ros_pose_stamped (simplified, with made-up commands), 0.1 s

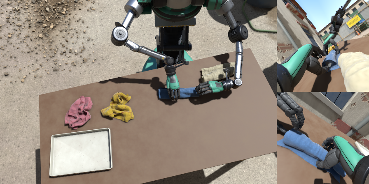R 552 -17 824, 24 13 -96, 96 8 25, 62, tips 15 8 124, 21 85 125, 4 86 125, -13 86 122, -27 88 109. L 546 124 847, 12 -77 -63, -10 62 -78, 40, tips 15 -20 124, 21 -74 125, 4 -74 125, -13 -75 122, -28 -77 109. Base. Camera 1152 -166 2154, -42 -7 -91, 0 100 -7
right_pose: {position: {x: 0.5520, y: -0.0169, z: 0.8244}, orientation: {x: 0.664, y: 0.735, z: 0.131, w: 0.044}}
right_gripper: {position: 0.0621}
right_thumb: {thumb_x: 0.0148, thumb_y: 0.0084, thumb_z: 0.1242}
right_index: {index_x: 0.0211, index_y: 0.0852, index_z: 0.1252}
right_middle: {middle_x: 0.0044, middle_y: 0.0858, middle_z: 0.1254}
right_ring: {ring_x: -0.0127, ring_y: 0.0861, ring_z: 0.1220}
right_little: {little_x: -0.0273, little_y: 0.0876, little_z: 0.1093}
left_pose: {position: {x: 0.5457, y: 0.1240, z: 0.8473}, orientation: {x: -0.069, y: 0.899, z: -0.431, w: 0.031}}
left_gripper: {position: 0.0396}
left_thumb: {thumb_x: 0.0150, thumb_y: -0.0196, thumb_z: 0.1242}
left_index: {index_x: 0.0207, index_y: -0.0742, index_z: 0.1252}
left_middle: {middle_x: 0.0039, middle_y: -0.0741, middle_z: 0.1251}
left_ring: {ring_x: -0.0126, ring_y: -0.0749, ring_z: 0.1216}
left_little: {little_x: -0.0275, little_y: -0.0769, little_z: 0.1092}
base: {forward: 0.0000, left: 0.0000, turn_left: 0.000}

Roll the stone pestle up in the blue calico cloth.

right_pose: {position: {x: 0.5519, y: -0.0168, z: 0.8208}, orientation: {x: 0.664, y: 0.735, z: 0.132, w: 0.045}}
right_gripper: {position: 0.0638}
right_thumb: {thumb_x: 0.0157, thumb_y: 0.0072, thumb_z: 0.1243}
right_index: {index_x: 0.0211, index_y: 0.0850, index_z: 0.1252}
right_middle: {middle_x: 0.0044, middle_y: 0.0863, middle_z: 0.1249}
right_ring: {ring_x: -0.0126, ring_y: 0.0864, ring_z: 0.1220}
right_little: {little_x: -0.0272, little_y: 0.0875, little_z: 0.1093}
left_pose: {position: {x: 0.5458, y: 0.1182, z: 0.8460}, orientation: {x: -0.069, y: 0.899, z: -0.431, w: 0.031}}
left_gripper: {position: 0.0398}
left_thumb: {thumb_x: 0.0152, thumb_y: -0.0195, thumb_z: 0.1242}
left_index: {index_x: 0.0207, index_y: -0.0734, index_z: 0.1252}
left_ring: {ring_x: -0.0126, ring_y: -0.0747, ring_z: 0.1216}
left_little: {little_x: -0.0276, little_y: -0.0772, little_z: 0.1094}
base: {forward: 0.0001, left: 0.0000, turn_left: 0.000}
